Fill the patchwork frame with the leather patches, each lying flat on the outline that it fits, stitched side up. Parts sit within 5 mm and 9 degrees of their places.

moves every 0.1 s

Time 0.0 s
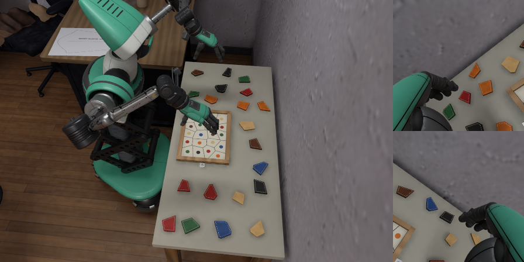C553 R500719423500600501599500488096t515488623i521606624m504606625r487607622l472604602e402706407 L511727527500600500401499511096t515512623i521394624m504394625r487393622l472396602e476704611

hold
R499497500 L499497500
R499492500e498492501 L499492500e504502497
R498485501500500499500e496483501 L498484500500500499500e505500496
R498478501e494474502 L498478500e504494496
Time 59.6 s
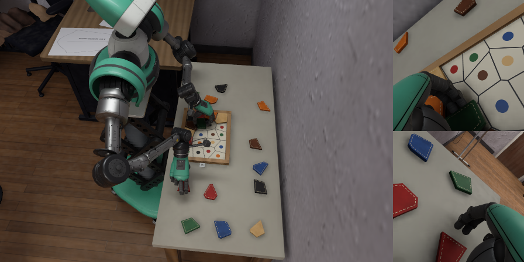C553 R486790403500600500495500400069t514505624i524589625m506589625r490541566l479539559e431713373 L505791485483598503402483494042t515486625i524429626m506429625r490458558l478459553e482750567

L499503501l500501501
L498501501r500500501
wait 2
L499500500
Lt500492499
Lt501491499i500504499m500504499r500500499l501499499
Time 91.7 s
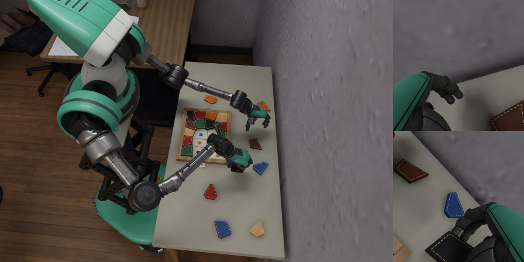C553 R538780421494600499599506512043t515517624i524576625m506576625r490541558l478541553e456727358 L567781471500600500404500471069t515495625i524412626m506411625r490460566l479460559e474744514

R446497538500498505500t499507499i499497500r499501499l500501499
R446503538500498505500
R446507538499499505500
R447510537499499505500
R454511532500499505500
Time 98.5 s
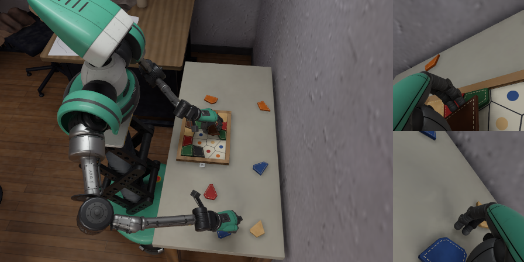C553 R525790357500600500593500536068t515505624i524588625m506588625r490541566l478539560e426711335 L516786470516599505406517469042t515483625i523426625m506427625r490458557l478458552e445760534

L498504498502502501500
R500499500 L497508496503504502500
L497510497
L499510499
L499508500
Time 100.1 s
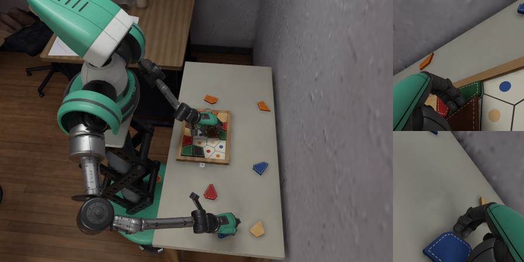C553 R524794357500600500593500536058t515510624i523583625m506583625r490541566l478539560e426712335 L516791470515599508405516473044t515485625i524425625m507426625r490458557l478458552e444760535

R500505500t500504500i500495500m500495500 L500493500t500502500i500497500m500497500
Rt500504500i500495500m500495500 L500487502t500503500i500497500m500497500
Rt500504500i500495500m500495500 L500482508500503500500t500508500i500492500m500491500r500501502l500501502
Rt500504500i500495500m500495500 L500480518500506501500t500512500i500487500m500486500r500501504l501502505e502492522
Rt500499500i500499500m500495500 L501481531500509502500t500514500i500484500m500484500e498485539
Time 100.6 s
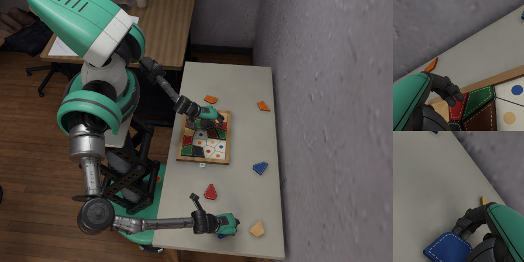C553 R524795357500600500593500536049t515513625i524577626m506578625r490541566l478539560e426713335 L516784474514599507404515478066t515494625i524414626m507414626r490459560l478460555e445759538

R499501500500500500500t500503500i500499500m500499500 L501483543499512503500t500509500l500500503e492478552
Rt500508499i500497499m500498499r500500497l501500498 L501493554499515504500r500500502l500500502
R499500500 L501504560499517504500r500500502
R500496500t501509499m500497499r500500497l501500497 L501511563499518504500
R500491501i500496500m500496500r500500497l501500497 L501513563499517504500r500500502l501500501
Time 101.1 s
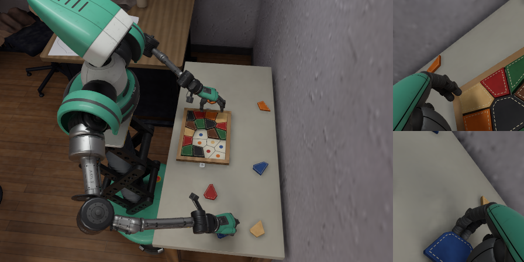C553 R524794357500600500593500536048t515514624i524577625m506578625r490541563l479539557e426712335 L516784502509600502400508505081t515501625i524406625m507406626r490459563l478460558e437741568

R499485508500497499500 L501514562500517505500r500500502e486425552
R497481518500494499500r500500497l500500498 L501513559500517505500
R494479533501489499500m500496499r500500497l500500498 L502511551500516504500r500500502l500501501
R492480544501485499500 L501510540499514504500
R490480555501481498500 L501509527500511503500
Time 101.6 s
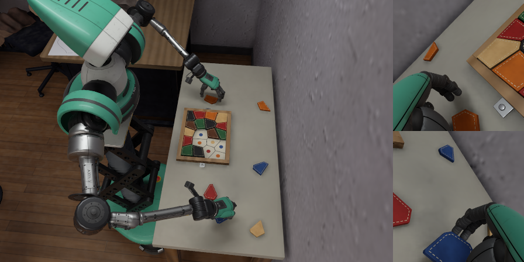C553 R521785371502600501586498550048t515514624i524577625m507577625r490540559l479539554e424709334 L516790528501600500405501531081t515501625i524406625m507406626r490459566l478461560e434708585

R489480561501480498500r500501499l500501499 L501507517500507502500
R488482564502480498500e509502502 L501504507500504501500
R488487564502480498500e514505504 L500501503
R488493563502480498500r500501499l500501499
R488497563502480498500
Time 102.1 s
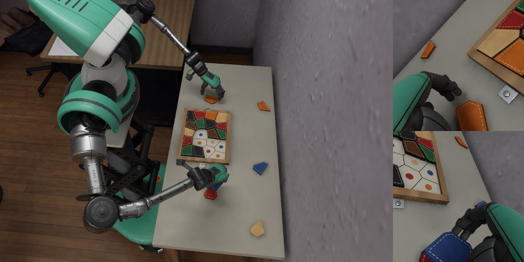C553 R516779399505600504566494575048t515514624i524577625m507577625r490541558l478541553e430712336 L517791531500600500407500535081t515501625i524406625m507406626r490459566l478461560e434705586

R488499563503480498500
R488500564503480499500
R488500564503480499500
R488500564502481499500
R488502563503481498500
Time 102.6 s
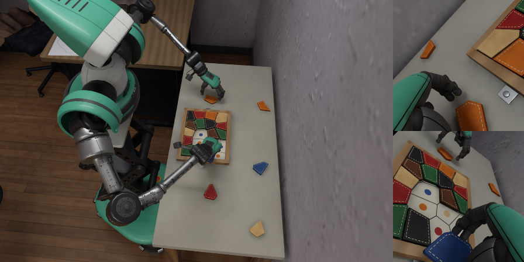C553 R509779435505599510534489593048t515514624i524577625m507577625r490542558l478541552e442722345 L517791531500600500406500535081t515501625i524406625m507406626r490459566l478461560e434705586

R489505562503480499500e532518530
R489508563503480499500
R489510562503480499500
R490511554503482499500
R492510542502483500500
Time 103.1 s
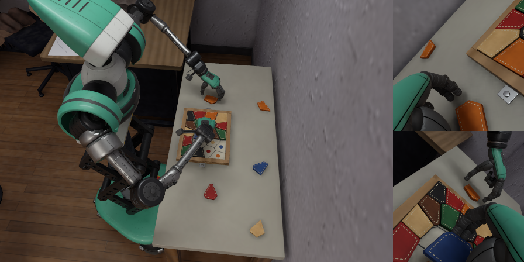C553 R504784464502599515501485599048t515514624i524577625m507577625r490542558l478541552e457732362 L517791531500600500406500535081t515501625i524406625m507406626r490459566l478461560e434705586

R494508528502487500500
R497506517502491500500
R498504507
hold
hold
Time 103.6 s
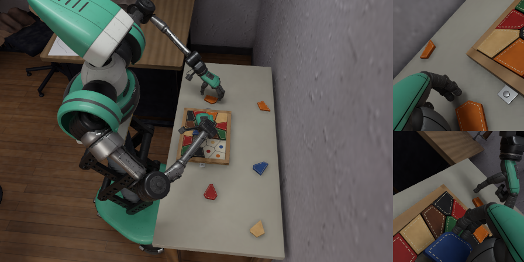C553 R503786471500599517490483598048t515514624i524577625m507577625r490542558l478541552e461735370 L517791531500600500406500535081t515501625i524406625m507406626r490459566l478461560e434705586

hold
hold
R501503498
R502507496499501501500
R502506496
hold
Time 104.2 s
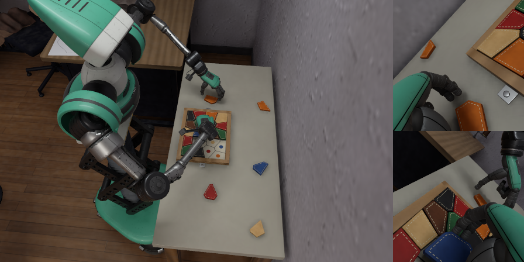C553 R503788469499599517491484598048t515514624i524577625m507577625r490542558l478541552e461735370 L517791531500600500406500535081t515501625i524406625m507406626r490459566l478461560e434705586

hold
R500500500
R499502500
R499505500500501501500
R500508500
R500507500
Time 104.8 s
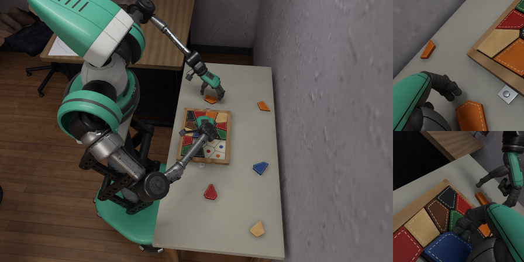C553 R503790469499599516492484598048t515514624i524577625m507577625r490542558l478541552e460736371 L517791531500600500406500535081t515501625i524406625m507406626r490459566l478461560e434705586

R500505500
hold
R500501500
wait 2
Rt500504500i499498500m500498500 L500506499t500497500i500505500m500505500
R499500500t500499500i500499500m500499500 L500511498501500500500
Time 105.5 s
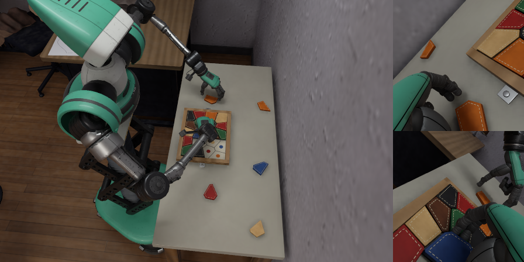C553 R503791469499599516492484598048t515514624i524577625m507577625r490542558l478541552e460736371 L517792531500600500406500535079t515501625i524406625m507407626r490459566l478461560e434705586

Ri500501500m500501500 L500513499i500505500
R500499500t500498500i500502500m500502500 L500508500t500497500i500505500m500505500
R500494500t500498500i500503500m500503500 L500504500i500505500m500505500
R501487499t500497500i500503500m500503500 Lt500497500i500505500m500505500
R503482493500503500500t500492500i500509500m500509500r500500502l500499502 Li500505500m500505500
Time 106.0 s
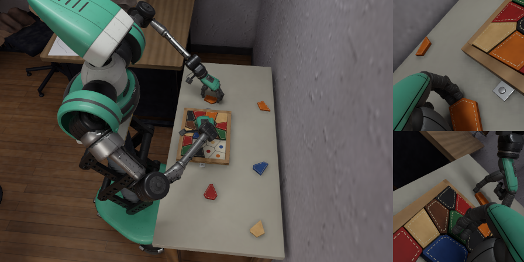C553 R503789469499599516492484598054t515511624i524580626m507581626r490542558l478541552e461736370 L517795530500600501406500535067t515496625i524415625m507414626r490459566l478461560e434710585

R507480486499506500500t500493500i500509500m500509500r500500504l501498503e499487485 Lt500497500i500505500m500505500
R512480474498511500500r500499503l501498503 Li500505500m500505500
R517480465498515500500l501498503 Lt500502500i500499500m500505500
R522486453498518500500r500500502l501499503 Lt500497500i500501500m500501500r500500499
R526492446498520500500r500500502l500500502 Lt500492500i500502500m500502499r500500497l501500497
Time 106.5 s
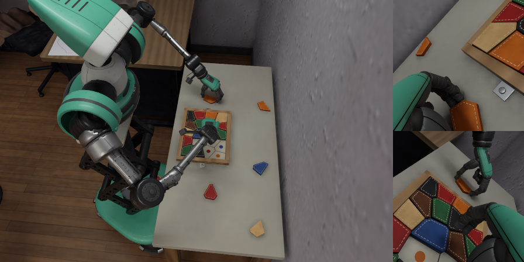C553 R510779455502599514512486598070t515504624i524589626m507589626r490541561l479538557e457729360 L517795530500600501406500535064t515497625i524418625m507419626r490459566l478461560e433710585

R527498441498520501500l500500502 Li500503500
R528499441498520501500r500500502 Li500504500m500503499r500500497
R528500441497520501500 L500496500i500505500m500504500r500500497l501499497
R529500441497521501500r500500502l500501501e486486482 L500491499
R529500441498521501500e488486485 L499485493500499501500r500500497
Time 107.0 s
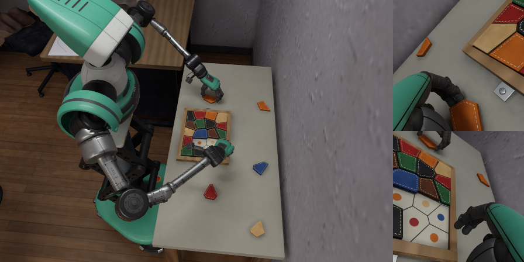C553 R524779426504599509546490588070t515504624i524589626m507589626r490541564l479538559e447723348 L517794530500600501406500535062t515495625i524419626m507418626r490460561l479460555e434708585

R529500441498520501500r500499501 L497481485501497501500t500493500r500500497l500500498
R528499441498520501500r500499501 L495478472501496502500
R528501441498520501500 L493479462501494502500
R528506441498520501500 L491479449500493503500r500499499l500499499
R529512441498520502500 L489480441500492503500
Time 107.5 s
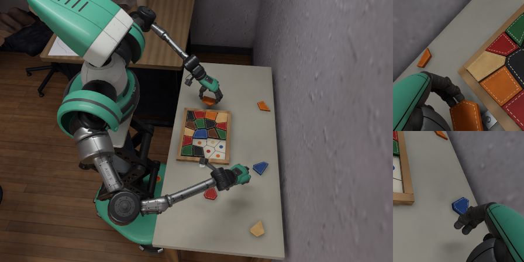C553 R538779396505600505574493567070t515504624i524589626m507589626r490540566l479539559e444719344 L514784515497600502404496528062t515495625i524419626m507418626r490460559l479460553e435718583

R529515441498521502500 L488484435500492503500
R529515442498521502500 L489489434501492503500t501492500r500499499
R527513445498520501500e512499506 L489496434501492503500
R525513449498520502500 L488502436500492503500
R521511458499519502500 L488508439500492503500
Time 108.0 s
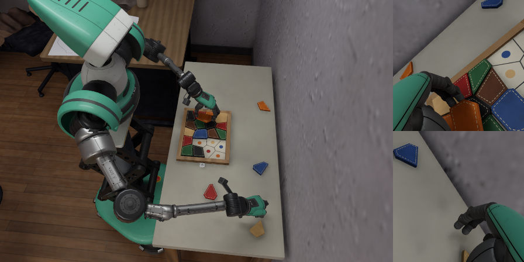C553 R552786368502600501593498538070t515504624i524589626m507589626r490540566l479539559e448719347 L508780483491600501401491514061t515495624i524419626m507418626r490458558l478459552e446746559

R517511468499517501500 L489511444500492503500
R511508479499513500500 L492511453500492503500
R507507487499509501500 L494510464500493503500e510512464
R503504494499505501500 L496508477500495502500
R501501499499502500500 L497506486500497501500
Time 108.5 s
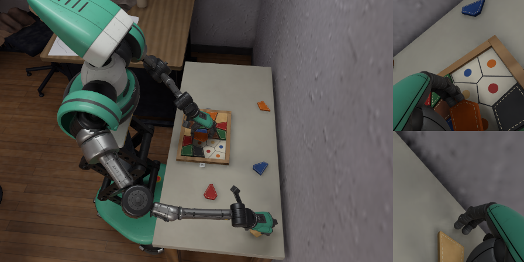C553 R557790357499600500598501518070t515504624i524589626m507589626r490540566l479539559e453721350 L504785461487599501401487502061t516495624i524419626m507418626r490458558l478459552e452756537

L498504494499498501500
L499502498
hold
hold
hold
L501503500
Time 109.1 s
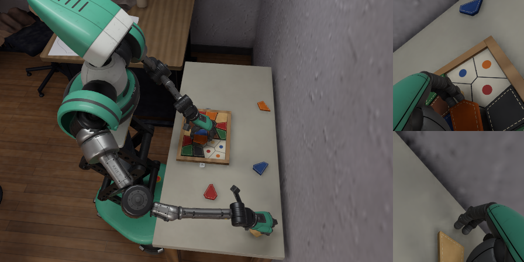C553 R557790357500600500598500518070t515504624i524589626m507589626r490540566l479539559e452721350 L503787459486599500401486500061t516495624i524419626m507418626r490458558l478459552e452757536

L501507500
hold
L500503500
hold
hold
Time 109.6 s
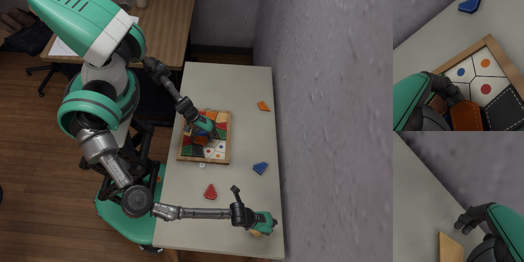C553 R557790357500600500598500518070t515504624i524589626m507589626r490540566l479539559e452721350 L504789459486599500401486500061t516495624i524419626m507418626r490458558l478459552e451757536

hold
L499499499501500500500
L499500499
L499504499
L500508500
L500508501
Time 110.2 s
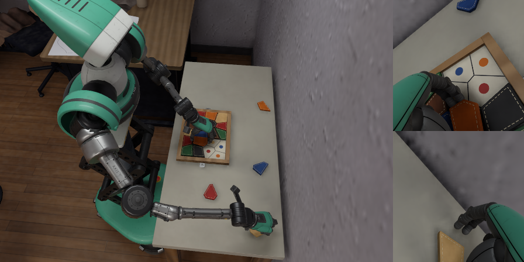C553 R557790357500600500598500518070t515504624i524589626m507589626r490540566l479539559e452721350 L504790459486599501401486500061t516495624i524419626m507418626r490458558l478459552e451757535

L500505501
L498502501
L497500500
hold
L499500500
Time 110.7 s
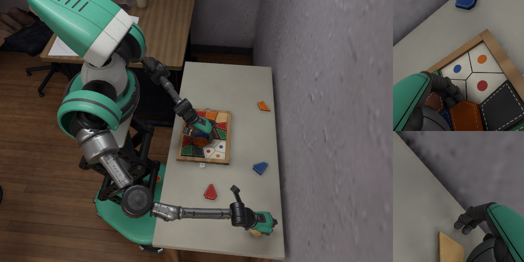C553 R557790357500600500598500518070t515504624i524589626m507589626r490540566l479539559e452721350 L503791459486599501401486500061t516495624i524419626m507418626r490458558l478459552e450757536

hold
hold
L500500501499499501500
L500501501
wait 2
R499506499500501500500t500506500i500496500m500495500 L500500500t501496500i499502500m500502500
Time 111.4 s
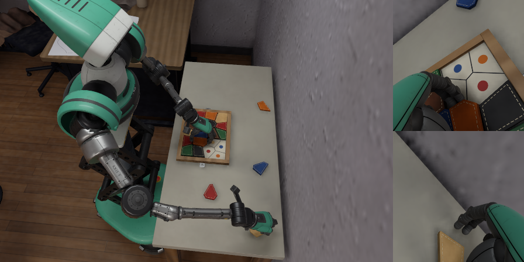C553 R557790357500600500598500518070t515504624i524589626m507589626r490540566l479539559e452721350 L503791459486599500401486499061t516495624i524419626m507419625r490458558l478459552e450757536

R499512497 Lt500499500i500500501m500500501
R499513497t500506500i500496500m500495500 Lt500501500i500499500m500499500
R500508499t500505500i500496500m500495500 L500499500t500501500i500498500m500498500
Rt500505500i500495500m500495500 L500494501t500502500i500497499m500497499
Rt500504500m500495500 L501487501t500503500i500497500m500496500
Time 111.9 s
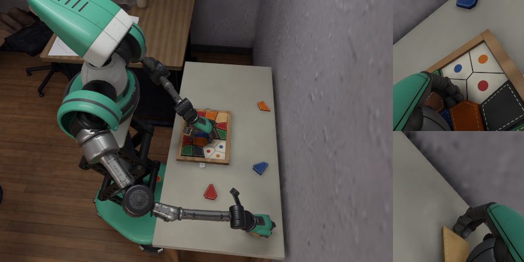C553 R557795356500600500599500517057t515511624i524584626m507583626r490540566l479539559e453722351 L503791459485599500401485499065t516497624i524417626m507417626r490458558l478459552e450757536

R499501500t500504500i500495500m500495500 L506482504500499499500i500494500m500494500r500501502l500500501
Rt500504500i500495500m500494500 L512480509500498499500t499500500i500494500m500494500
Rt500499500i500499500m500499500 L523480517500496499500t499498500r500503504l501503503
Rt500504500i500499500m500498499 L532481524500495499500t499497500r500501505l501503503
Rt500508500i499498500m500497499r500500497l500500498 L542485531500494498500l501502503
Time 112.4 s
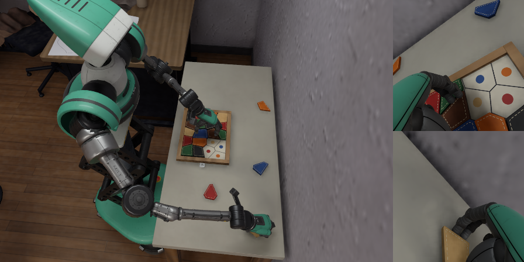C553 R557795356500600500599500517052t515513624i524580626m507580626r490540566l479539559e453722351 L511782465487599499401487495073t515498624i524410626m507410625r490461562l479462555e454755537

Rl501500497 L548489536501493497500r500499503e514487514
R500496500t500508499i499496499m500496499r500500497 L552494539501493497500r500500502l500500502
R500492501r500500497l501501498 L554497539500493497500r500500502
R498485506500502500500r500500497l500500498 L553501539500493497500
R494481514500504501500l500500498 L553502539501493497500l500499501
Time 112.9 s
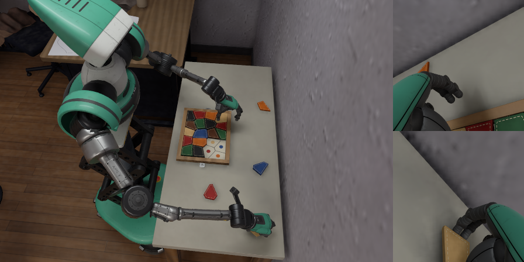C553 R556792357500600500599500516050t515514624i523579625m507579625r490540561l479540555e452721350 L537779484491600498402491483072t515497624i524410626m507410625r490460565l479462558e461749542

R490478526500507501500i500497500r500500497l500500498 L552507539501493497500
R487478537500510502500 L553512538501493497500l500499501
R482479548500512503500 L553516539501493497500
R479480556500513503500r499501499l500501499 L553515538501493496500
R478484560501513503500e502499501 L550514537501493496500
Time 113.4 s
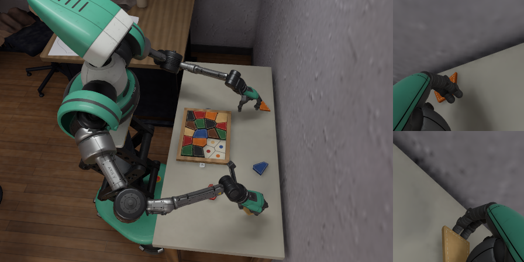C553 R550783373497600499600503502050t515514624i524579625m507579625r491540559l479540553e448718346 L561784502494600499404494472072t515497624i524410626m507410625r490460566l479461559e468744540

R477488561501513503500 L545513533501493496500
R477493561501513503500r500502499l500501499 L538512527501493497500
R477497561501513503500 L530511521501494497500
R477500561501513503500 L520509514501496497500
R477500561501513503500e522514527 L512508508501497498500
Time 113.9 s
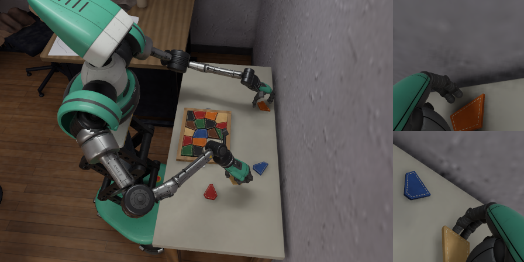C553 R537779406493600502597507477050t515514624i524579625m507579625r490542557l478542552e454723352 L581790517499600499408499461072t515497624i524410626m507410625r490460566l479461559e477738534

R477500561501512503500e524513531 L505504503
R477500560501512503500e524514535
R477503560501513503500e522517540
R477505559501513503500e520517545
R478509557501513503500e517516547 L500500500
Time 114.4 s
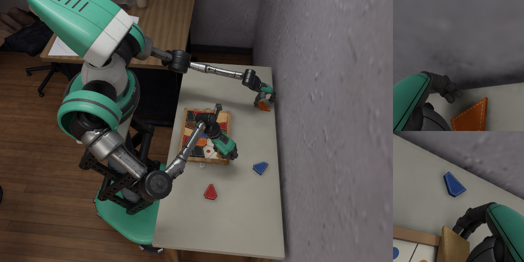C553 R526780436489599506589512457050t515514624i524579625m507579625r490542557l478542552e465730370 L582791517500600500408500460072t515497624i524410626m507410625r490460566l479461559e478737532

R480511552501512503500
R483512543501512503500
R487510534501511502500
R491509522501508501500
R494507513501505501500
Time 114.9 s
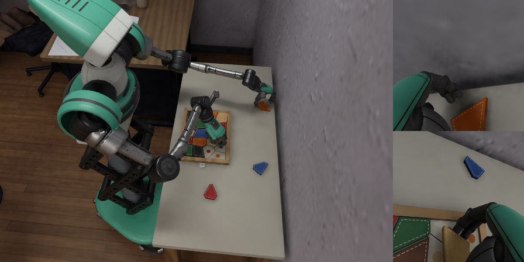C553 R519784456487599509579516441050t515514624i524579625m507579625r490542557l478542552e468737389 L582791517500600500408500460072t515497624i524410626m507410625r490460566l479461559e478737532

R497504505
hold
hold
hold
R500503501500501500500t501508500m499496500 Lt500495500i500504500m499505500
R500507501
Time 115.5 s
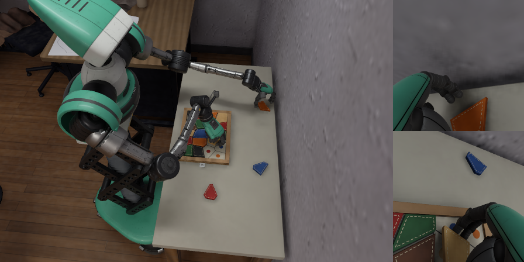C553 R518786458487599510577516439050t515514624i524579625m507579625r490542557l478542552e468738391 L582791517500600500408500460070t515496624i524411626m507411625r490460566l479461559e478737532

R500510501500501499500 Lt500495500i500504500m500505500
R500510500 Lt500499500i500499500m501500500
R500507500 Lt500496500i500502500m500502500r500500499
R500505500 Lt500498500m500502500r499500500
R499502501 Lt500498500i500501500m500502500
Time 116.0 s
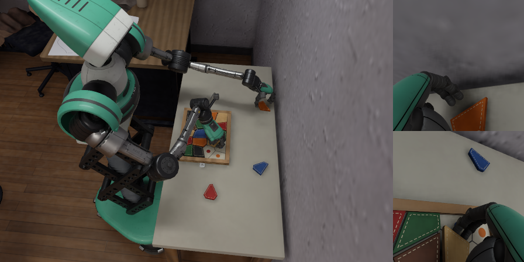C553 R518790458488599510577516438050t515514625i524580625m506579626r490542557l478542552e467739392 L582791517500600500408500460060t515490624i524415626m506416625r490460565l479461559e478737532

R498501502500499500500 Lt500493500i500503500m500504500r500499498l500500499
Lt500499500i500501500m500501500r500500501l501500500
Lt500495500i500503500m500503500r500500499l500500499
R500500500 Lt500503500i500501500m500499500r500500501l500500501
hold
Lr500500501
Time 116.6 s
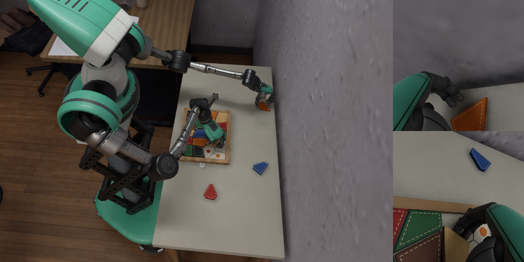C553 R517791459488599510578516439050t515514625i524580625m506579626r490542557l478542552e467739392 L582791517500600500408500460055t515488624i524418626m507418625r490460565l478461559e478737532

R500500500500499501500
R500500500499498501500
R500500500499497501500
hold
hold
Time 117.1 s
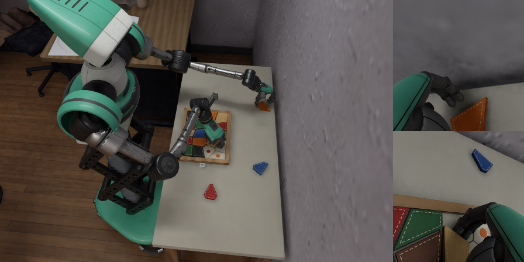C553 R517791459486599508579516441050t516514625i523580625m506579626r490542557l478542552e467739392 L582791517500600500408500460056t515489624i524418626m507417625r490460566l478461560e478737532

Rt500506499i500497500m500497499
R500499501t500502500i500499500m500499500
Rt500499500i500501500m500501500
R500498500t500499500
R500493499t500498500i500502500m500502500
